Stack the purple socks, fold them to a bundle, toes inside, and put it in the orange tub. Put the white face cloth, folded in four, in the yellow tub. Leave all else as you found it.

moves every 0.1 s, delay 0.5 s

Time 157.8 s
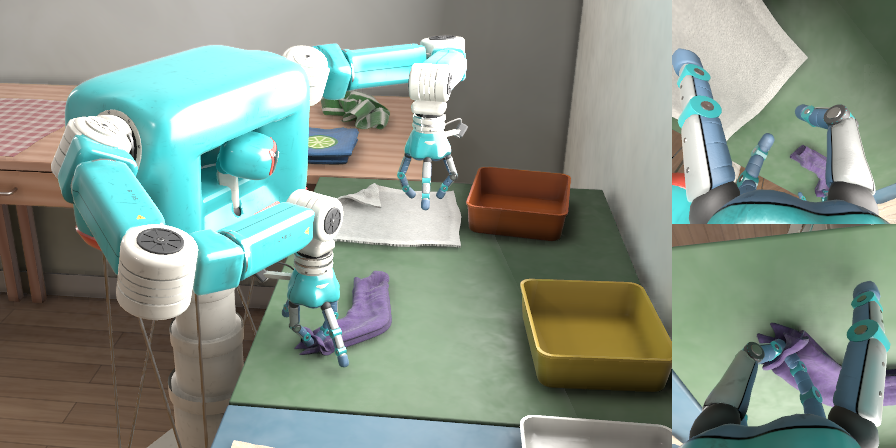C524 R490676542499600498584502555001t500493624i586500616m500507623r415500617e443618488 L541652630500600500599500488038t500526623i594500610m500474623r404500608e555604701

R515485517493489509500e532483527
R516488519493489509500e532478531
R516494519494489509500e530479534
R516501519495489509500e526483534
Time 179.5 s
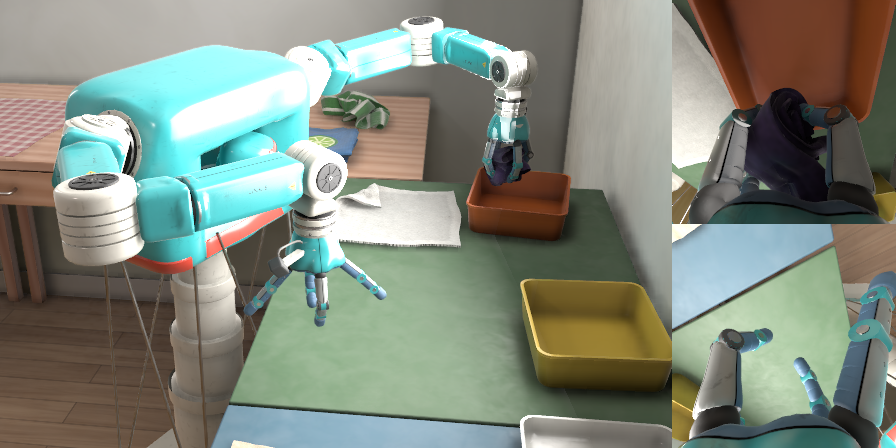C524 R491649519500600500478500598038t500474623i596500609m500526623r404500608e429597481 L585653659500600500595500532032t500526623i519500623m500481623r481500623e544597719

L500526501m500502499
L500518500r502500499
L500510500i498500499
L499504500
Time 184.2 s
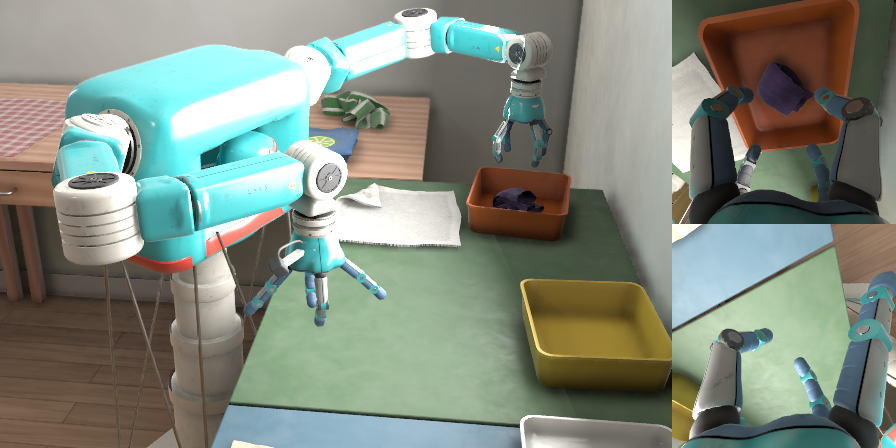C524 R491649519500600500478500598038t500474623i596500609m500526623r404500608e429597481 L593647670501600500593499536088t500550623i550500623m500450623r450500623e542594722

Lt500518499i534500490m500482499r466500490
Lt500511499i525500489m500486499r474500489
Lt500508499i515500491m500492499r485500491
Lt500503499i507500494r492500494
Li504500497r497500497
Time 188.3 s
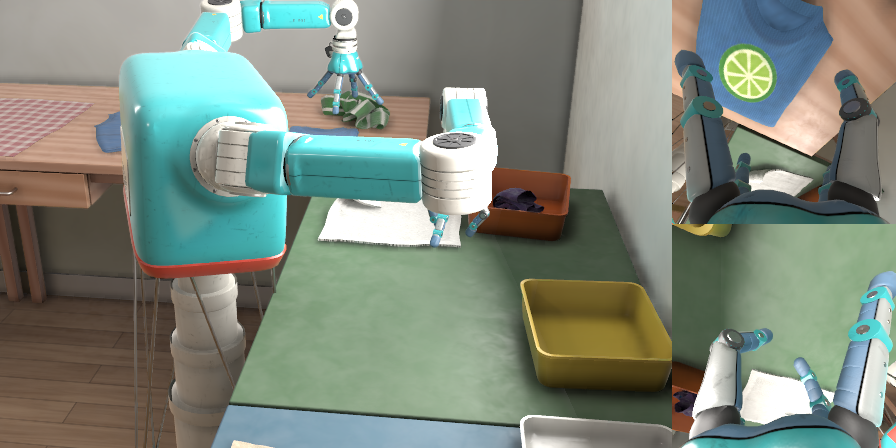C524 R550649589500600500412500547038t500474623i596500609m500526623r404500608e538597518 L504647765501600500535499594126t500572623i593500611m500427623r410500614e431594760

R483503530500490500500t500494503i502500498m500509504r494500495 L514506459500520500500t500495500m500512500
R485504531500490500500r497500497 L515507459500521500500t500494500m500511500
R485504531501490500500i502500498r497500497 L516507458500521500500t500493500m500512500
R484504530501490499500i502500498r497500498 L515507458500521500500t500493500m500512500
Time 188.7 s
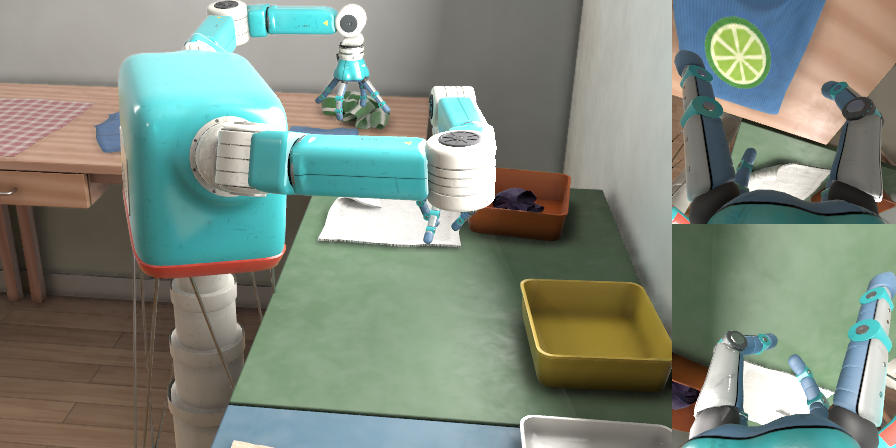C524 R546651597500600500408500539018t500483620i595500610m500514619r408500612e540598523 L509649753500600500553500585103t500558623i593500611m500442623r405500610e434596760

R484503529500491499500r498500498 L516507458500521500500t500493500m500512500
R484504529500491500500r497500497 L517507459500521500500t500493500m500512500
R485504529500490500500r499500499e500501530 L516507459500521500500t500489500m500513500
R485504529501490500500e498500532 L516507458500520500500t500488500m500508500
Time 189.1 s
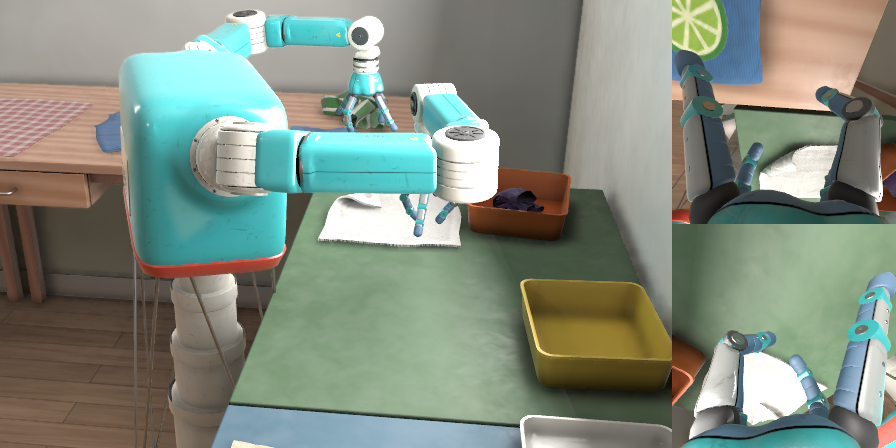C524 R539653612500600500403500523029t500478623i595500610m500521622r406500611e544602540 L517653733500600500579500561080t500549623i594500611m500456623r407500611e448603758

R485503528501491500500 L515506460500519500500t500488500m500506500
R486503525500492500500 L514505464500518500500t500487500m500504500
R490502518500494500500 L510504474500513500500t500492497i502500498m500514495r498500498
R493500512 L505502483500508500500t500497500i503500498m500502500r497500497
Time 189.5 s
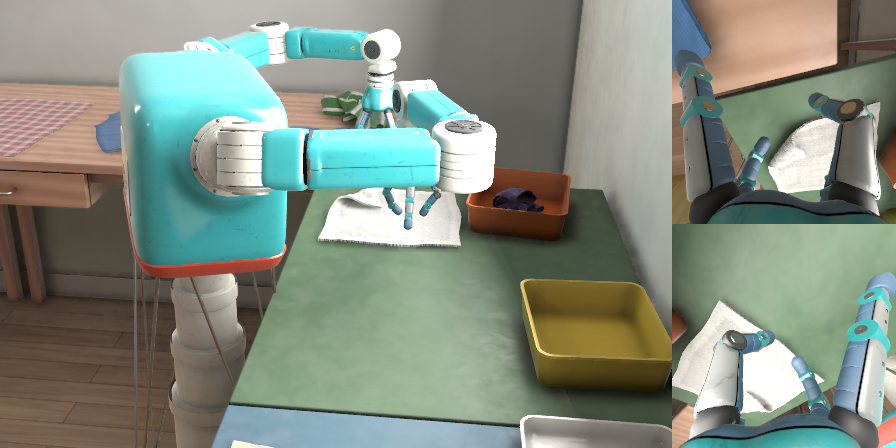C524 R533655623500600500401500511031t500477623i595500610m500522623r404500609e545603550 L524657717500600500593500537060t500542623i594500611m500469624r407500611e459607754

R496499505500499500500 L502499492500504499500t500494498i502500498m500508497r497500498
R498499501 Lt500486495i499500500m500516492r499500499
L499499500t500499500i501500499m500499500r497500497
Lt500504502i502500498m500491503
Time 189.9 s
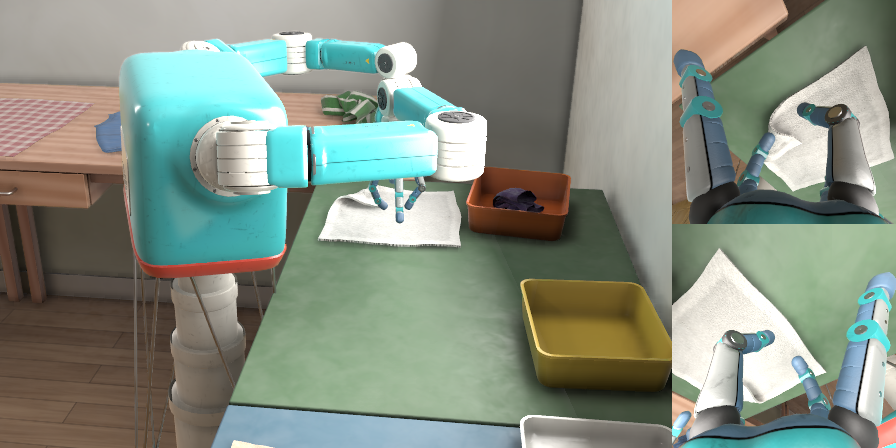C524 R527657635500600500400500498031t500477623i595500610m500522623r404500609e544604563 L530660701500600500600500509036t500526624i594500611m500477623r407500611e472611746

hold
hold
R499502500 L499502500
R499509500 L499509499
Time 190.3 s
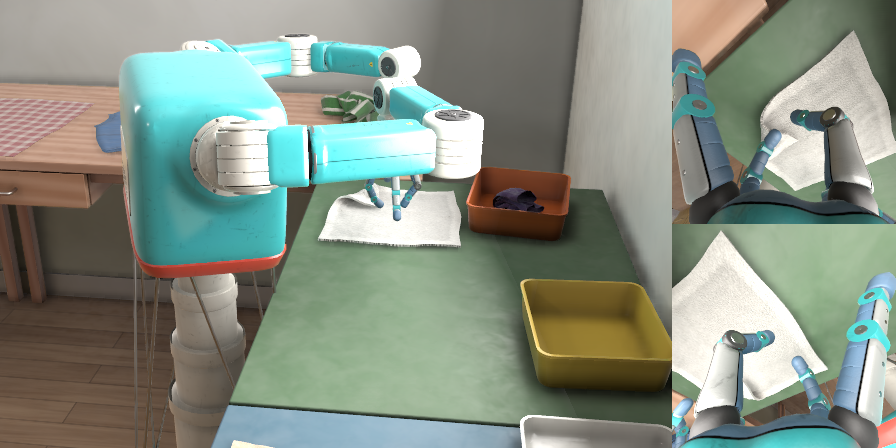C524 R526658637500600500400500496031t500477623i595500610m500522623r404500609e543604567 L532660698500600500600500504013t500516620i594500610m500490618r406500611e476612744

R499519499 L500519498
R498527499501499499500 L500528498499500500500
R498530499 L499530498
R498525500 L499527498
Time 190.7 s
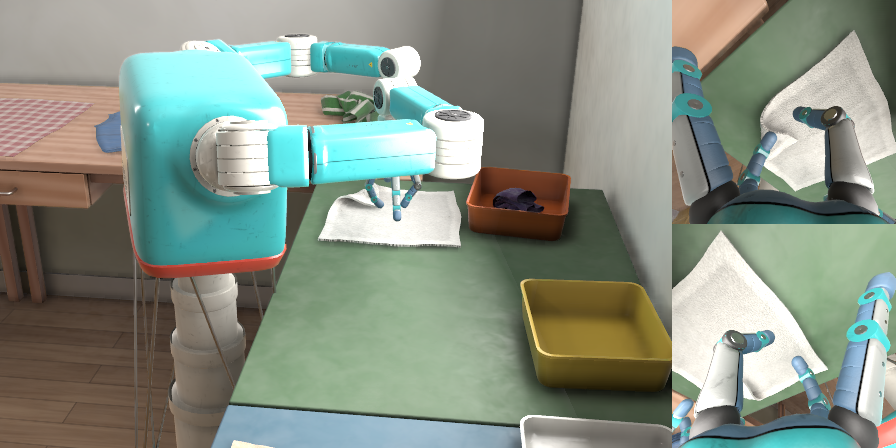C524 R526658637500600500400500496031t500477623i595500610m500522623r404500609e543604567 L531661698500600500600500505031t500522623i596500608m500478623r404500609e475612744

R499513500 L499521499
R499505499 L499514499
R499502499 L499507499
R499502500 L499504500
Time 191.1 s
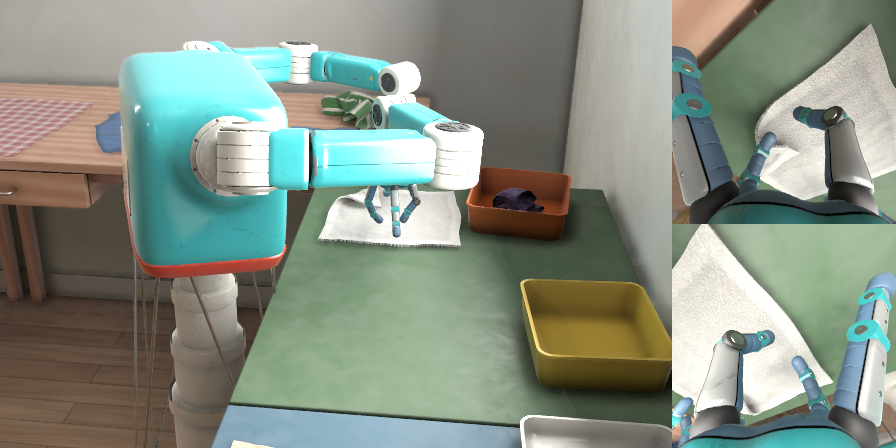C524 R525667637500600500400500495031t500477623i595500610m500522623r404500609e543609566 L532670697500600499600500504031t500523623i596500608m500478623r404500608e475616743

L499503500
Lm500499501
Lt500501501
hold
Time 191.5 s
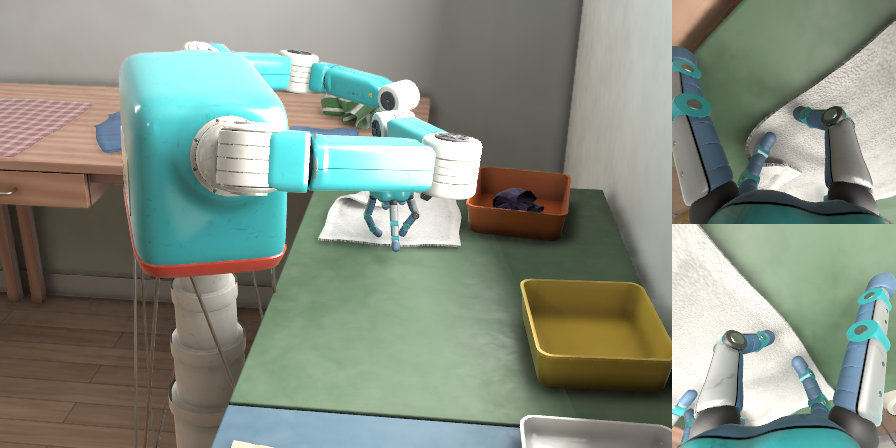C524 R525673637500600500400500495031t500477623i595500610m500522623r404500609e542613566 L531679697500600499600500504031t500522623i596500608m500478623r404500608e475621743

hold
R500500500 Lm500498502
R500501500
R499502499 L499502500
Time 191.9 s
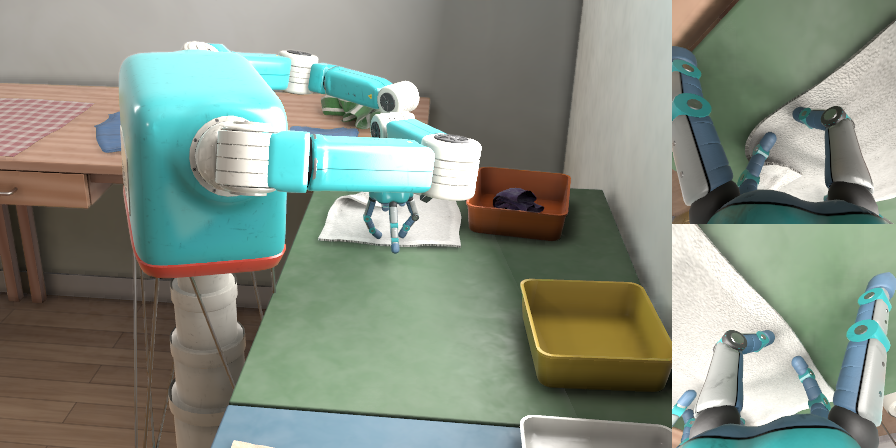C524 R525674637500600501400501495031t500477623i595500610m500522623r404500609e542614567 L532679697501600499600499504030t500522623i596500608m500478622r404500608e475621743

R499502500 Lt500502501
R500501500 L499502500
hold
Lm500497501
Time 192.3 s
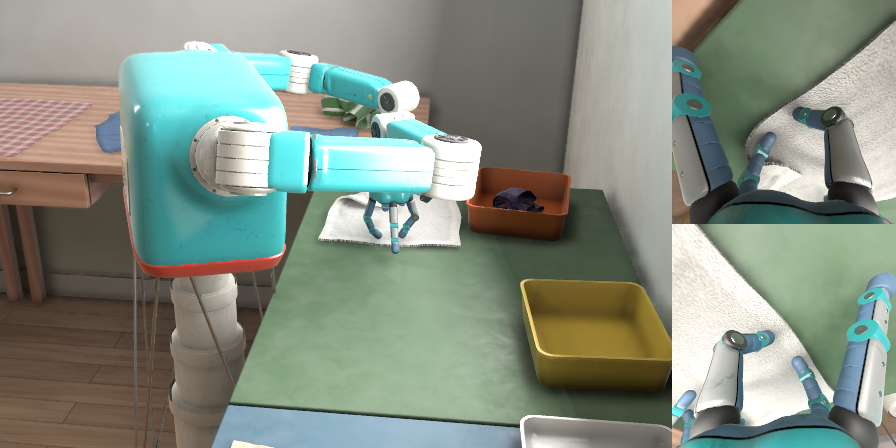C524 R525674637501600501400501495031t500477623i595500610m500522623r404500609e542614567 L532679697501600499600499504030t500522623i596500608m500478623r404500608e475621743

hold
Lt500502501
R499500500
R499501500
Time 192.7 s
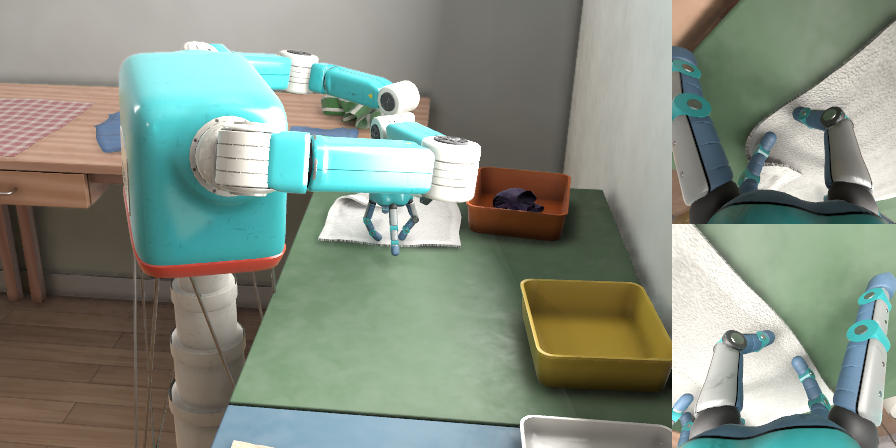C524 R525675637501600501400501495031t500477623i595500610m500522623r404500609e542614567 L532679697500600499600500504031t500522623i596500608m500478623r404500608e475621743

R499502500 Lt500503501
R500502500 Lm500497502
hold
hold
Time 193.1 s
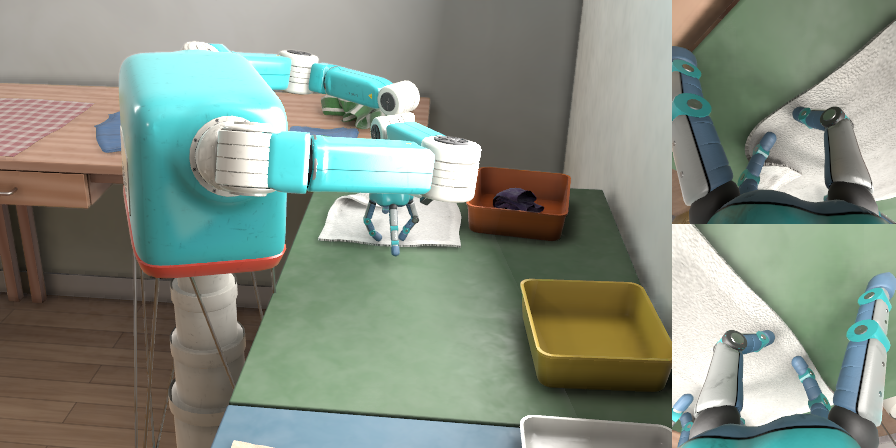C524 R525675637501600501400501495031t500477623i595500610m500522623r404500609e542614567 L532679697500600499600500504031t500522623i596500608m500478623r404500608e475621743

Rt500504500m500497500 Lt500497501m500502501
R499501500m500496500 Lt500495500m500505500
Rt500504500 L499501500t500494500m500505500
Rt500504500m500496500 Lt500494500m500505500
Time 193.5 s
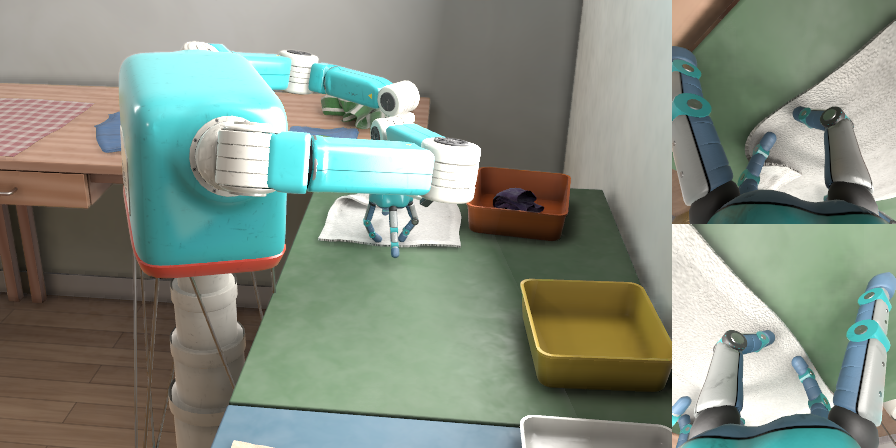C524 R525676637501600501400501495031t500477623i595500610m500522623r404500609e542615567 L532679697501600499600500504031t500522623i596500608m500478623r404500608e475621743

R500502500t500504501m500496501 L498502501t500495500m500505500
Rt500504501 Lt500494500m500505500
Rt500505500m500496500 Lt500494500m500505500
R499502499t500505500m500495500 Lt500495500m500505500
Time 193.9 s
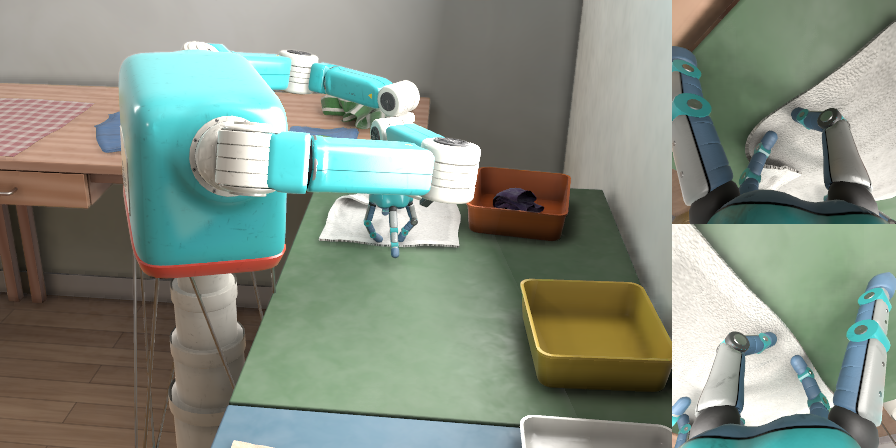C524 R525676637501600501400501495025t500481623i595500610m500520623r404500609e542615567 L532679697501600499600500504025t500519624i596500608m500481623r404500608e475621743

Rt500505500 Lt500495500m500505500
Rt500505500m500496500 Lt500495500m500505500
Rt500505500m500496500 Lt500495500m500505500
Rt500505500m500496500 Lt500493496i499500501m500510495
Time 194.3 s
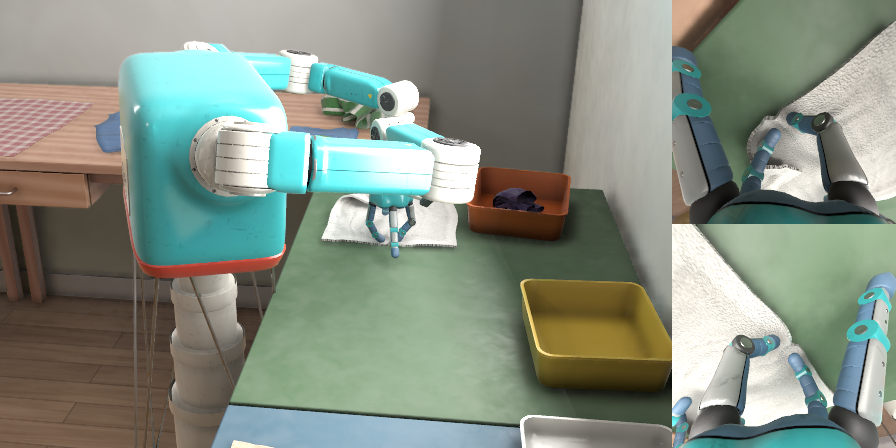C524 R525676637501600501400501495017t500485623i595500610m500516623r404500609e542615567 L531679697501600499600499504012t500512623i596500608m500486623r404500608e475621743

Rt500505500m500495500 Lt500480486i497500502m500528480r503500503
R500502499t500506497i501500499m500492496 Lt500470475i496500504m500539463r505500504
R500502499t500518487i499500501m500474482r504500503 L499501500t500468472i495500504m500541458r505500504
Rt500528476i497500503m500462465r505500504 Li495500504m500540459r505500504
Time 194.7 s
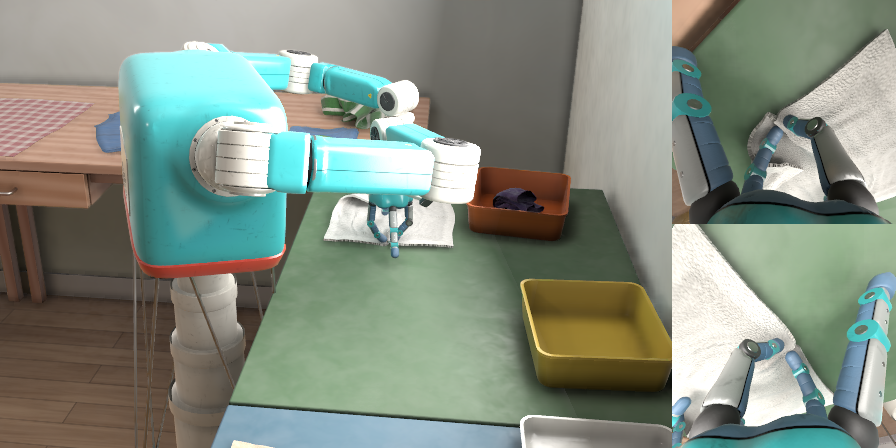C524 R525676637501600501400501495006t500492623i595500610m500511623r404500609e542615567 L531679697501600499600499504005t500507624i596500608m500489624r404500608e475621743

Rt500530473i494500504m500459459r505500504 L498502500t500469473i495500504r505500504
Ri494500505r505500504 Li494500504r505500504
Ri495500504r505500504 Lr506500504
Ri494500504r506500504 Li494500504r506500504
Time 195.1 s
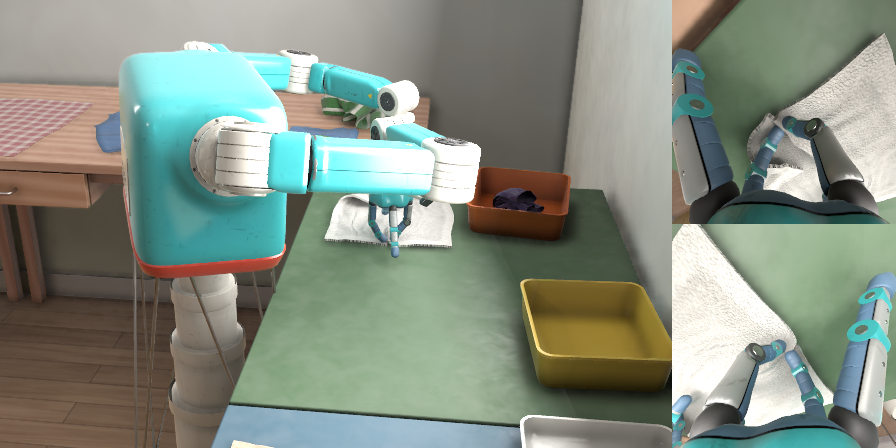C524 R525676637501600501400501495002t500494624i595500610m500510624r404500609e542615567 L532679697501600499600499504002t500506623i594500610m500491623r407500611e475621743

Ri496500503r506500504 Li494500503r505500503
R500500500r506500504 L498501501i494500503r505500503
R501496499i498500501r506500503 L499498501i494500503
R502491499i499500500r506500503 L501492500i495500503r503500502
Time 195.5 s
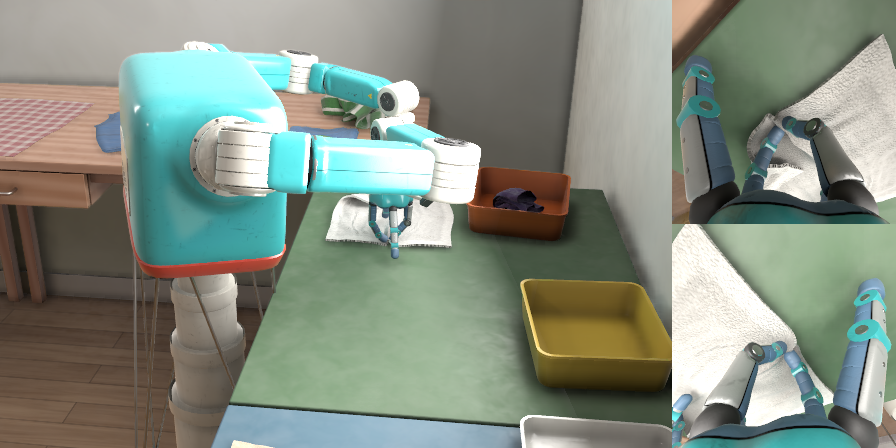C524 R525676637501600501400501495001t500495623i589500615m500509623r411500614e542615567 L532679697501600499600499504001t500506623i586500616m500491623r413500616e475621743

R504483499r505500503 L504483500501500501500
R507475499499500500500i497500501r505500502 L507474499
R510469499i495500503 L510469498i498500501r499500499
R514467499i494500503 L513467498
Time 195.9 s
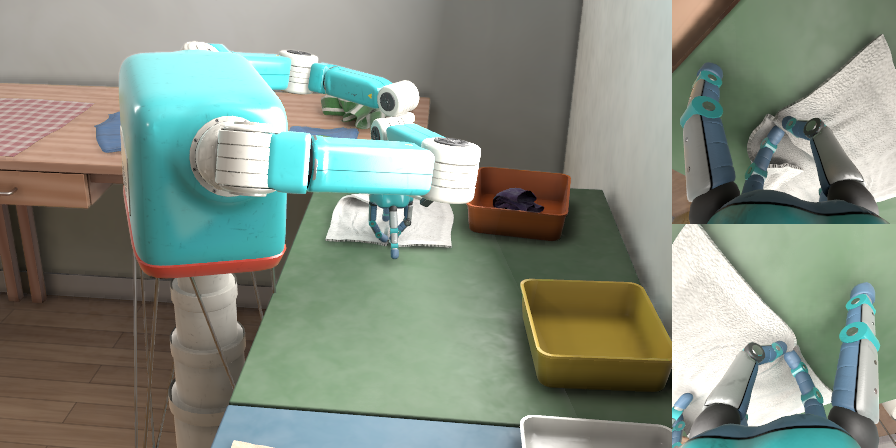C524 R525676637500600501400500495001t500495623i585500617m500509623r417500618e542615567 L532679697501600499600499504001t500506623i580500619m500491623r419500619e475621743

R519464498i495500502 L518465498500500501500r499500499
R523463497 L522463497r502500501
R526462497i498500501 L525461497
R527462497 L526462497r503500501
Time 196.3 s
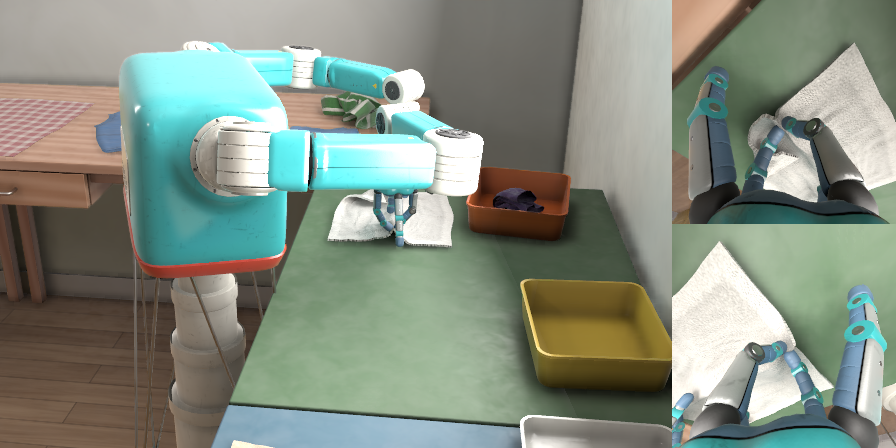C524 R528668637500600500400500495001t500495623i582500619m500509623r423500621e543611566 L534671697500600500600500504001t500506623i576500622m500491623r421500621e477618742

R525464497 L525464497
R522471497 L521470497
R512486498 L512486498r502500501
R502501500 L502501499
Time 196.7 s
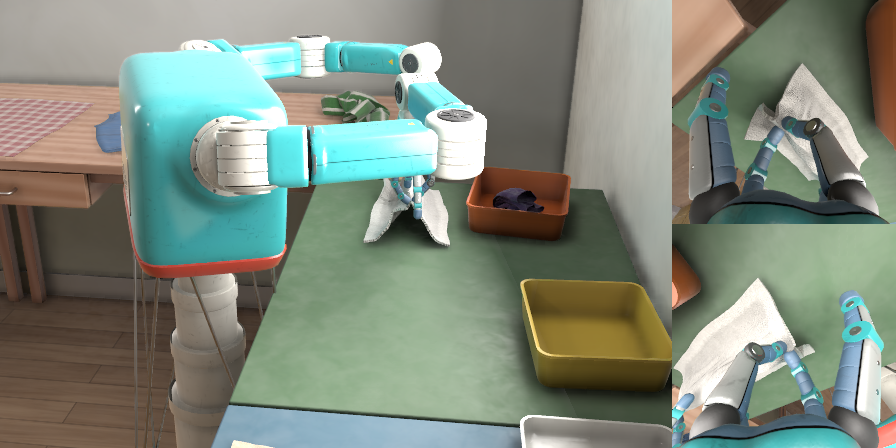C524 R537653636500600500400500495001t500495623i576500621m500509623r425500622e544603564 L543656696499600500600501504001t500506623i575500622m500491623r421500620e483611737

R489513502 L489514502
R477520502 L478520503
R468521503e500508503 L469521504
R464520504 L465519503
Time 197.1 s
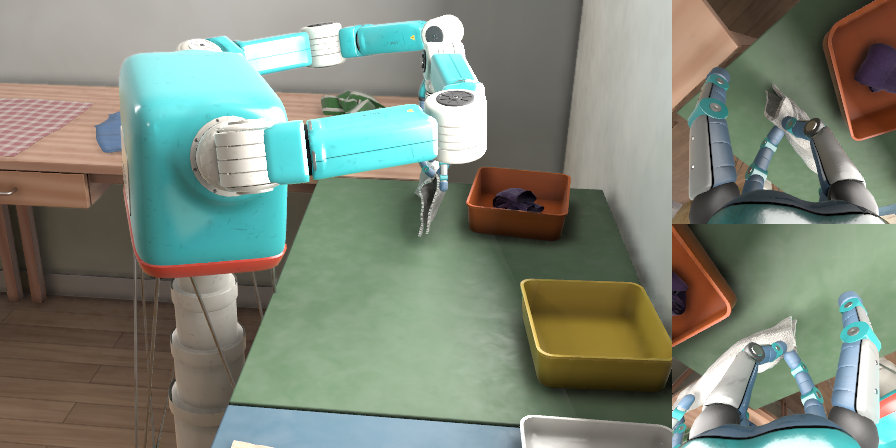C524 R547640635500600500400500495001t500495623i576500622m500509623r425500622e544596563 L553643695499600500600501504001t500506623i575500622m500491623r423500621e490602729

R463519504 L463519504
R462520503500500501500 L463520504
R462520503 L463520503
R463520504 L463519503
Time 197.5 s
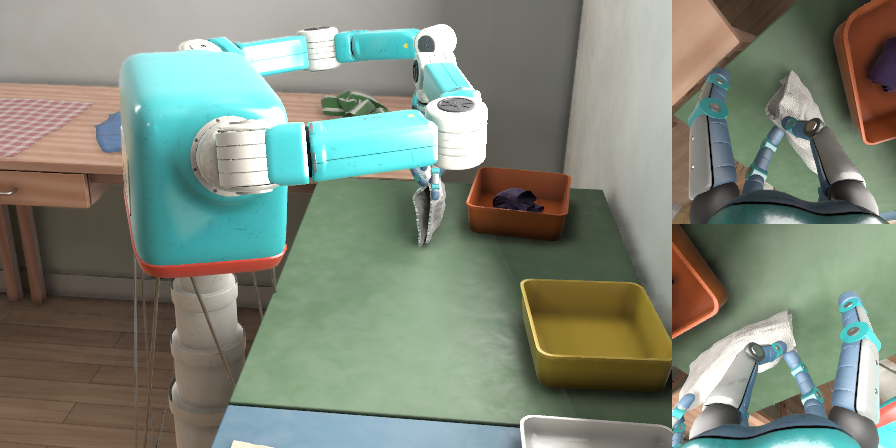C524 R541646635500600500400500495001t500495623i576500622m500509623r425500622e544598563 L547650696499600501600501504001t500506623i575500622m500491623r425500622e488605732

R466518503 L467518504
R469517503 L470518503
R474516502 L474517502
R477516502 L477516502
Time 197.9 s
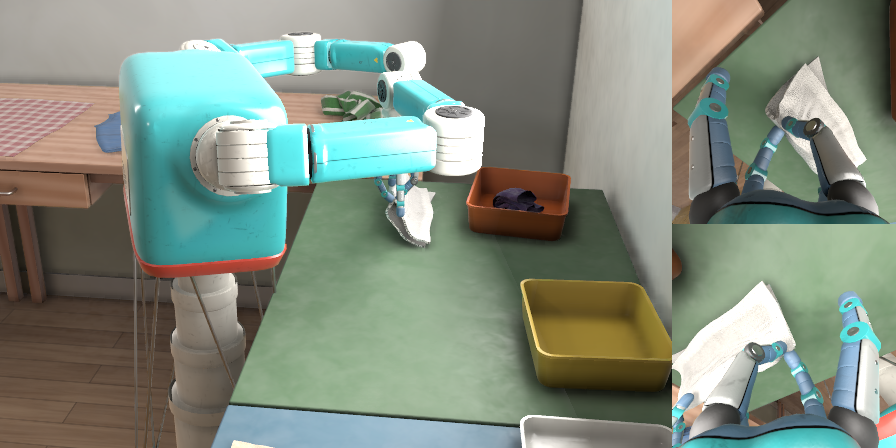C524 R525656637500600500400500495001t500495623i576500622m500509623r425500622e543602566 L532659697499600500600501504001t500506623i575500622m500491623r425500622e478610742

R479515502 L479515502
R481513502 L482514502
R486510501 L486510502
R490506500 L491506501
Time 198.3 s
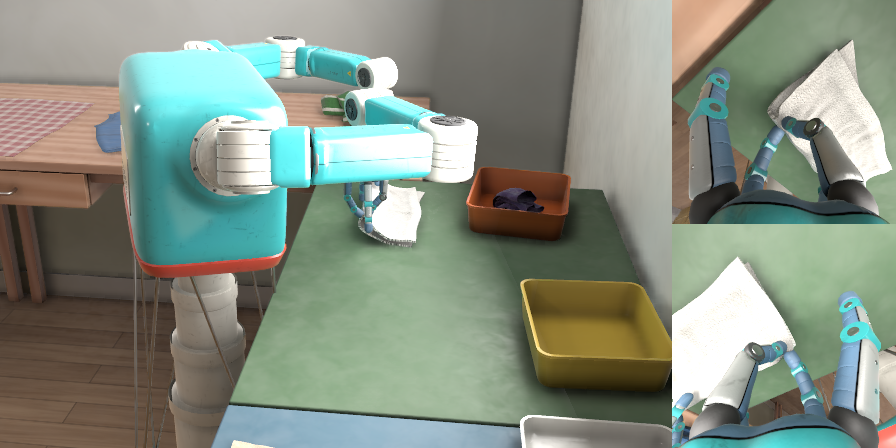C524 R512664638500600500400500495001t500495623i576500622m500509623r425500622e542608572 L518667698499600500600501504001t500506623i575500622m500491623r425500622e468614749

L496502500
hold
hold
R499499500t500529474m500461460 L499498500t500470473m500540460
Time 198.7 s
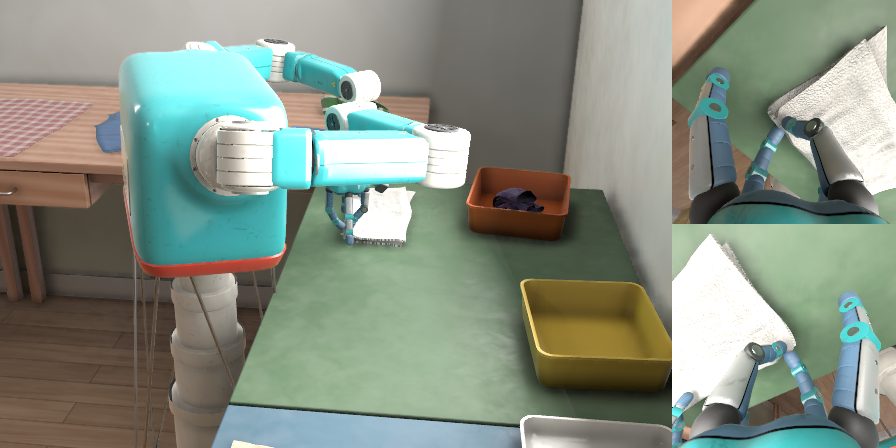C524 R503671639500600499400500495000t500495623i576500622m500509623r425500622e540613576 L509674699499600500600501504001t500506623i575500622m500491623r425500622e461617752

Rt500520483i505500497m500470474r494500498 Lt500479483i505500497m500531474r494500497
R499498500t500498496i512500494m500494493r487500493 Lt500500495i512500494m500507492r487500493
Rt500482500i516500490m500513500r484500490 Lt500516500i515500491m500487500r480500487
Rt500480501i514500490m500518501r487500491 Lt500518500i513500491m500483501
